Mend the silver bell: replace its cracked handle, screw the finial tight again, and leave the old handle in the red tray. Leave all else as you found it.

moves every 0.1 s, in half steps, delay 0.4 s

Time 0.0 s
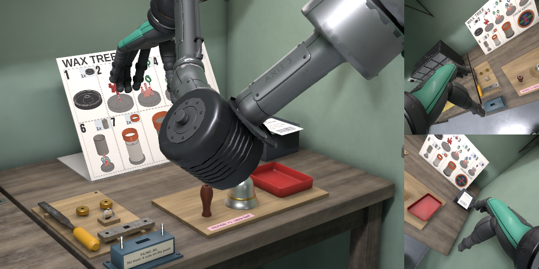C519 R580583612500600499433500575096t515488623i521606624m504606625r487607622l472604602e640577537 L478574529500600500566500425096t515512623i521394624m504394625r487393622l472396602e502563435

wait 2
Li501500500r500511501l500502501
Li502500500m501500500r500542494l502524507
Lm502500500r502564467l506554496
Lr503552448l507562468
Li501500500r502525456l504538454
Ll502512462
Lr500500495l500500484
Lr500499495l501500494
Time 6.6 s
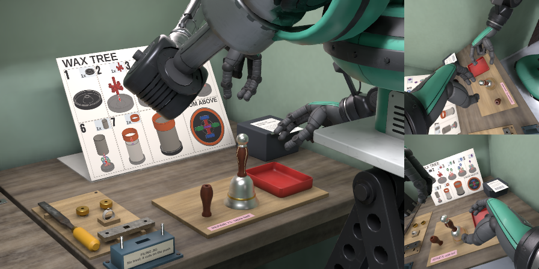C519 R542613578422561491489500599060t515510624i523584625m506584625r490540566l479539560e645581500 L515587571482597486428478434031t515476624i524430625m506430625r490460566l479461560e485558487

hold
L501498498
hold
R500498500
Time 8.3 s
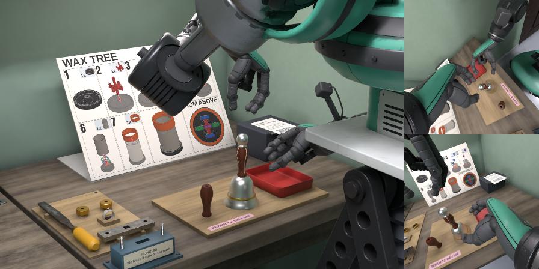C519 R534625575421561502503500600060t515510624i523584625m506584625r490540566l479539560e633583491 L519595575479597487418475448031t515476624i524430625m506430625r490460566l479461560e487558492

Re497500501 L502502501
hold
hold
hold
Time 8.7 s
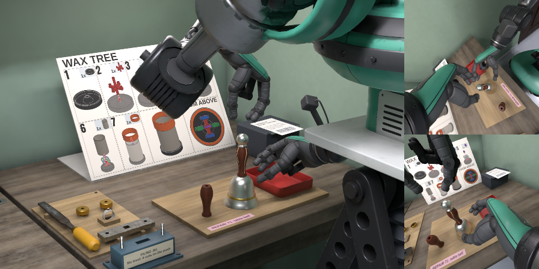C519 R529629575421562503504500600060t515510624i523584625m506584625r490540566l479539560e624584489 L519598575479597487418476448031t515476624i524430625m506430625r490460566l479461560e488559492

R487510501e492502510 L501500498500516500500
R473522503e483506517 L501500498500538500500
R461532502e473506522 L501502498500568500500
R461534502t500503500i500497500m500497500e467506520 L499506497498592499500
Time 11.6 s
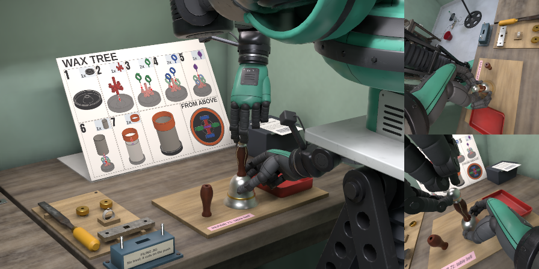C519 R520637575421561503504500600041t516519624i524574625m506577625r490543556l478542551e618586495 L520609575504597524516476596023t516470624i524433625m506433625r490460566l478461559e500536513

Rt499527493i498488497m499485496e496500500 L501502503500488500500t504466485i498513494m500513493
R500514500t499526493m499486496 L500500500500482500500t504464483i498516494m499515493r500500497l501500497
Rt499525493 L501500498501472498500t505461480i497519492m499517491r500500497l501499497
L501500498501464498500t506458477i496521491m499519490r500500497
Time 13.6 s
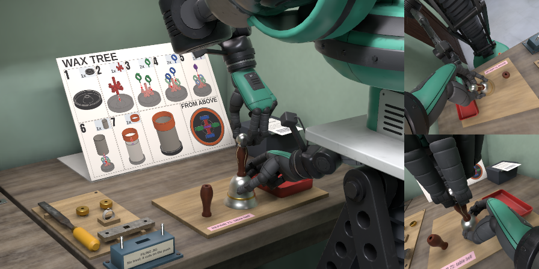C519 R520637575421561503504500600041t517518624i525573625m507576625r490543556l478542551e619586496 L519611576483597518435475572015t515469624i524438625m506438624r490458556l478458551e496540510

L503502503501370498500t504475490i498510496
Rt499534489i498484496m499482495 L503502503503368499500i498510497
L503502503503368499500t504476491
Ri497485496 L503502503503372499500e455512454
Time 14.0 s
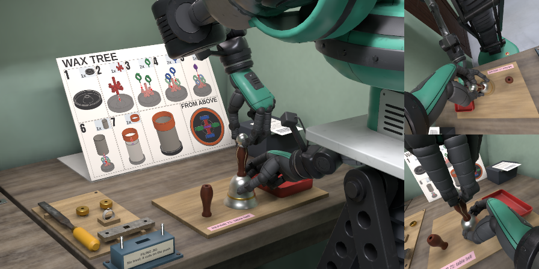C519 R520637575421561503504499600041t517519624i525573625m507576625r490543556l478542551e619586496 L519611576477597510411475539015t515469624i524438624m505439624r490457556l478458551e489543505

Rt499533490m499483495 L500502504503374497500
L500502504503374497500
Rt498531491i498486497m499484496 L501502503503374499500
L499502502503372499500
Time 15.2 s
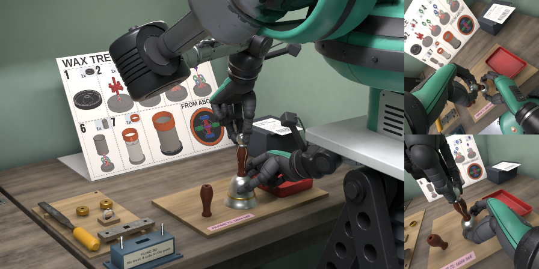C519 R520637575421561504504499600041t517519624i524574625m507576625r490543556l478542551e619586496 L519611575515597481559476423016t515468623i524438625m506437625r490457556l478458551e484555493

L501500496500368500500t504481494i498510497m499508497e555482542
Rt497530491m499484496 L503500497500370500500t501492498i499504499m500503499e533456549
L501500496499376502500t499501500i500501500m500499500e519442547
L500498500499450502500t499501500i500499500e486438533
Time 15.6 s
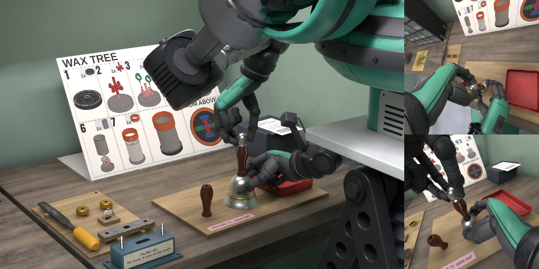C519 R520637575421561504504499600041t517519624i524574625m507576625r490543556l478542551e619586496 L519611575525597500597475498016t516468623i524437625m506437625r490457556l478458551e497558499

L497500503499544502500t499502500m500498500e452442514
L494500504498610499500t500502500i500499500m500498500
L494502504496628499500t499504500i500498500m500497500e436470483
L498500506496632499500i500497500
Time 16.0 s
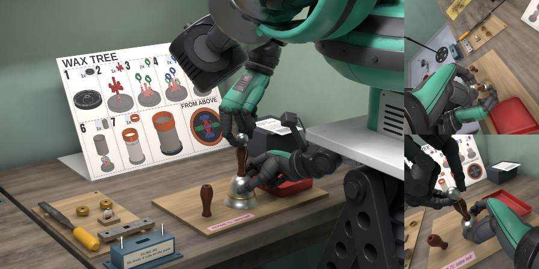C519 R520637575421561504504499600041t517519624i524574625m507576625r490543556l478542551e619586496 L520611575516597518565476572019t516470624i524436626m506436625r490457556l478458551e501548507

L500500506497630501500i500498499r500501502l500501501
L500502506497630501500t500502500m500499500r500503503l501502503
L500502504498630499500r500502506l501502506
L502500505498630499500r500501505l500500504
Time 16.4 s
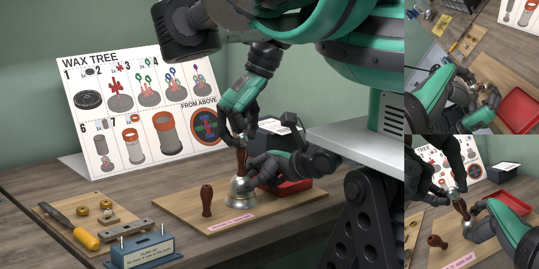C519 R520637575421561504504499600041t517519624i524574625m507576625r490543556l478542551e619586496 L519611575524597503596476512024t515472624i524433626m506433625r490457556l478458551e488541505

L503500503498630499500t500501501i499499501l500501502e457474473
L503500503498628499500r500500502l500500502
L503500503498626499500m500499500r500500502
L504500501499620497500r500500502
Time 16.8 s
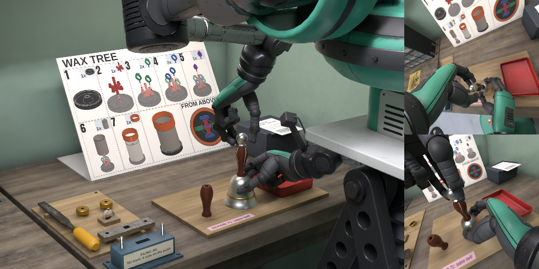C519 R520637575421561504504499600041t517519624i524574625m507576625r490543556l478542551e619586496 L519611575517597483569476432028t515474624i524432625m506432625r490460561l479460555e478538499

L501500503501612498500r500500502l501500502e494492498
L502500501501610498500r500500502
L502500501498610499500
L503500499498614499500l500501501
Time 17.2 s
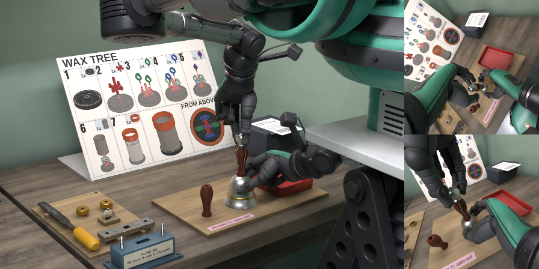C519 R520637575421561504504499600041t517519624i524574625m507576625r490543556l478542551e618586496 L520611575497597475491475404029t515475625i523431626m506431625r490459564l478460558e473534496

L503500499498620499500
L501500498498626499500
L501500498498630499500e560502546
L499500497498632499500
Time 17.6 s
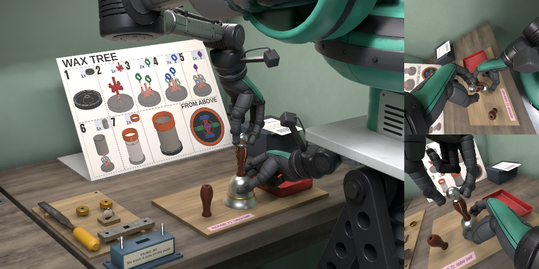C519 R520637575421561504504499600041t517519624i524574625m507576625r490543556l478542551e619586496 L520611575481597484427475436030t515475625i523431626m506431625r490459566l479460559e475535498

L496498499499632502500
L494500498497632501500
L494500500499632502500
L494500500497630501500t500496500i500504500m500502501
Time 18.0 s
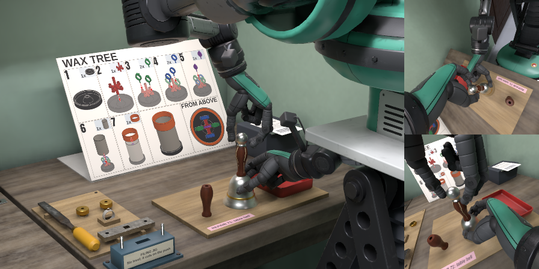C519 R520637575421561504504499600041t517519624i524574625m507576625r490543556l478542551e618586496 L520611575476597504404476514030t515475625i523431626m506431625r490460566l478461560e486536506

Rt496530491 L493500502499630504500t500494500i500506500m500504501
L492500504499622504500t500494500i500506500m500505500e521500508
L495500502499582502500t500500499i500505499m500506499
L497500501499536502500t500496499i500502499m500502499
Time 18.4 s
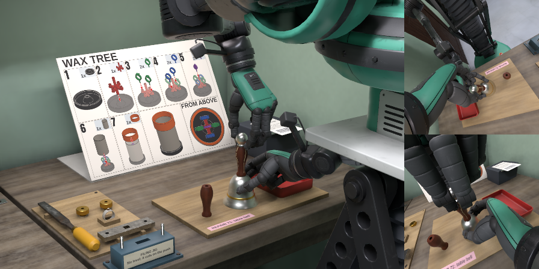C519 R520637575421561504504499600041t517519624i524574625m507576625r490543556l478542551e618586496 L520611575489597522451476584029t515475625i523431626m506431625r490460566l478461560e498535512

Lt501486496i499506498m500505498r500500498l501499498
L497500503t502477493i499509497m500507497r500500497l501500497
Lt501485496i499507498m500504498
L499500502500472500500t501483495i499509497m500504498r500500497l501500497
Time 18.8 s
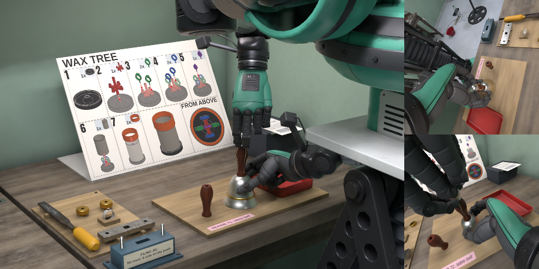C519 R520637575421561504504500600041t516519624i524574625m507576625r490543556l478542551e619586496 L520611575505597524515476596021t516473625i523437626m506437625r490460566l478461560e500535513

L500500500500426500500t501481494i499510497m499506498r500500497
L502502501502388501500t503479493i498511496m499507497l501500497
L504502501502372501500t505477492i498512496m499508496r500500497l500500498
L504502501503368499500t506476491l500500498e453514478
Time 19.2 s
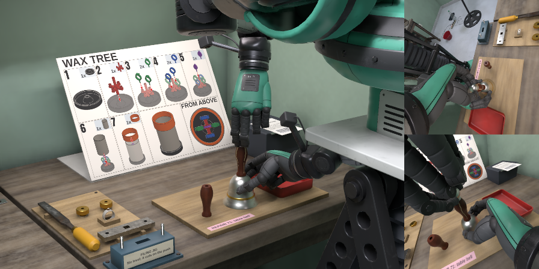C519 R520637575421561504504500600041t516519624i524574625m507576625r490543556l478542551e618586496 L520611575504597524516476596017t515470624i524437625m506439624r490460563l479461557e500535513

L504502501501368498500m500507497r500499497l500500498
L503502503501368498500l500499498
L503502503503368499500
L503502503503370499500r500499498e431516445
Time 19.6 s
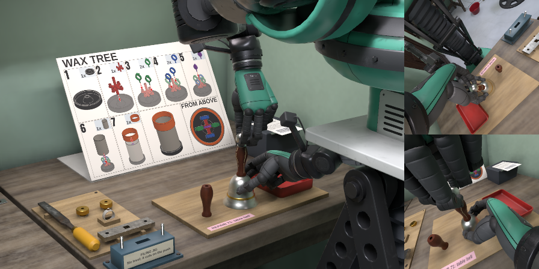C519 R520637575421561503504500600041t516519624i524574625m507576625r490543556l478542551e619586496 L520611576486597521447475581016t513470624i524438625m506439623r490460560l479461554e496539510

L501502503503370497500
L501502503503370497500t507476491l500499499
L504502501503372499500r499499499
L504502501503374499500e474522461
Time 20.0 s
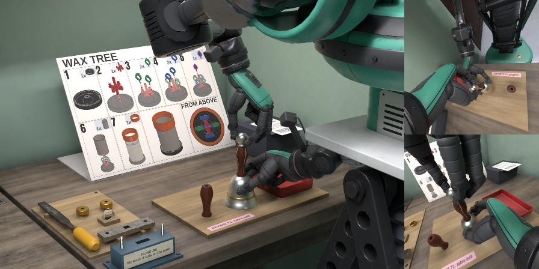C519 R520637575421561503504500600041t516519624i524574625m507576625r490543556l478542551e619586496 L519611576475597502404474508015t513469624i524438625m506439623r490459558l479460552e484542502

L502502501503376499500
L501502503503374499500
L501502503503372499500t508477492i498512496m500508497r500499500l500499500
L502502501503370499500
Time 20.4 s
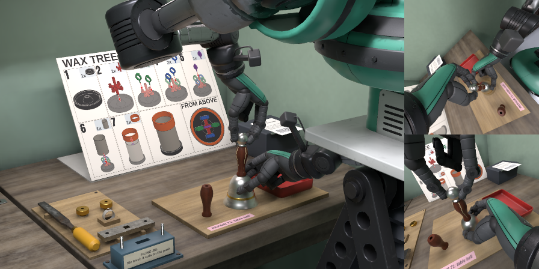C519 R520637575421561503504500600041t516519624i524573625m507576625r490543556l478542551e619586496 L519611576482597482432475431015t513469624i524438625m506439624r490458556l478459551e476544494

L502502501502370501500
L502500501502370501500e544520525
R500514500 L502500501502370501500e550512533
L502500501502370501500
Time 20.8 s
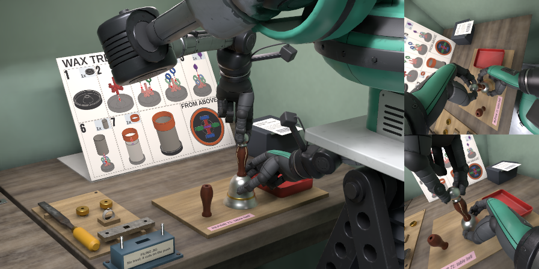C519 R520637575421561504504500600041t516519624i524574625m507576625r490543556l478542551e619586496 L519611575503597476509475404015t513469624i524438625m506439624r490457556l478458551e477549491

L502500501502370501500t508478492i497513495m500509496
L503500499502370501500t505486496i498508498m500505498e572516535
L504500500502368501500t501498500i500502500m500501500e569500538
L504500501499406502500t499501500i501500500m500499500e536478535
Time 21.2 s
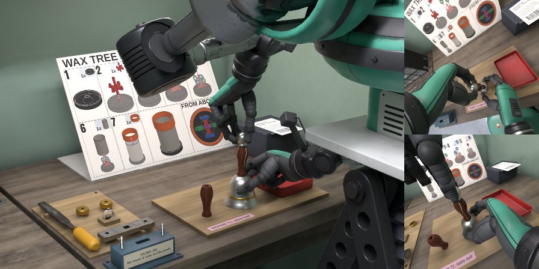C519 R520637575421561504504500600041t516519624i524574625m507576625r490543556l478542551e619586496 L519611575521597487581475447015t514468624i524438625m506439624r490457556l478458551e486553496

L500500504499498502500t499502500i500499500m500499500
L499502508497582501500t500502500i500499500m500499500e448474491
L500500506498624499500t500503500i500498500m500498500e432476477
L500500506498630499500t501504500i500497499m500495500r500501502l500501502
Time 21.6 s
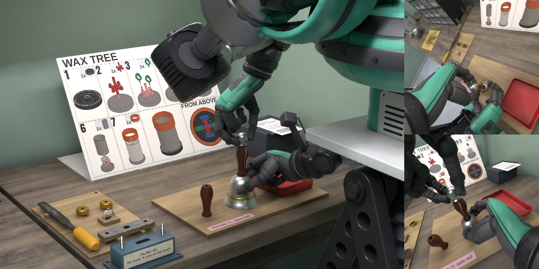C519 R520637575421561504504500600041t516519624i524574625m507576625r490543556l478542551e619586496 L519611575523597508592475529017t514469624i524436626m506437624r490457556l478458551e498554503

L500500504498630499500t501504500m500495500r500503504l500501503
L502502505497630501500m500496500r500502507l501502505
L503500503498630499500i499499500m500499500l501501503
L503502503498630499500m500501500r500500504l501502504
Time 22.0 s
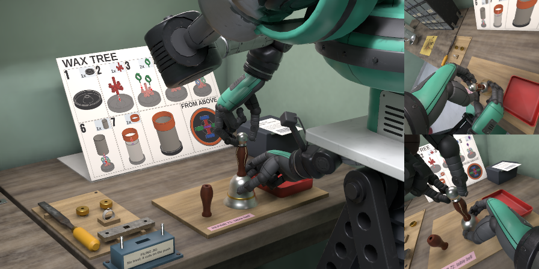C519 R520637575421561504504500600041t516519624i524574625m507577625r490543556l478542551e619586496 L520611576524597497597476490022t514471624i524434626m506435625r490457556l478458551e490550501

L501502503498630499500
L502502501500628500500r500500502l501501503
Rt496531491i499486497 L502500501499624497500r500500502e487478500
L502500501499620497500
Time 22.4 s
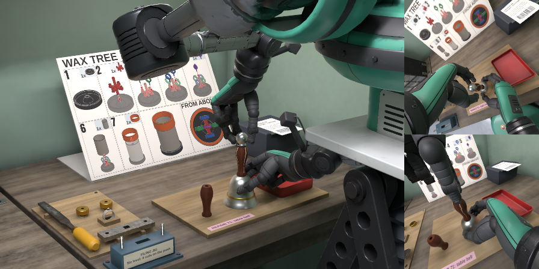C519 R520637575421561504504500600041t516519624i524574625m507576625r490543556l478542551e618586496 L520611575510597478543475413029t514475624i524431625m506430625r490459563l478460556e477545494

L502500501498618499500l500500501
L501500498498618499500
L501500498498624499500
L500500500498628499500
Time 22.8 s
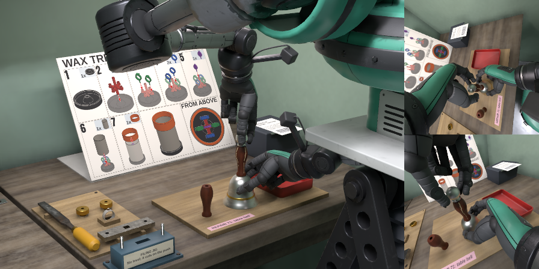C519 R520637575421561504504500600041t516519624i525574625m507577625r490543556l478542551e618586496 L520611575490597478461475411029t514475624i523431625m506431625r490460565l479461559e474542494

L501500498498630499500
Rt496530492 L499498497498630499500
L497500497498632499500e563480549
L494500498497632501500
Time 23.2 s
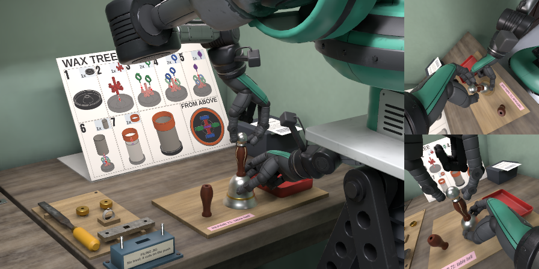C519 R519637575421561503504500600041t516519624i525574625m507577625r490543556l478542551e618586496 L520611575477597492408475469029t514475624i523431625m506431625r490460566l479461560e481542500

L494498500499630502500
L494498500499630502500t500499500i500501500m500501500
L493500502497630503500t500496500i500504500m500504500e538478518
L491502501497626503500
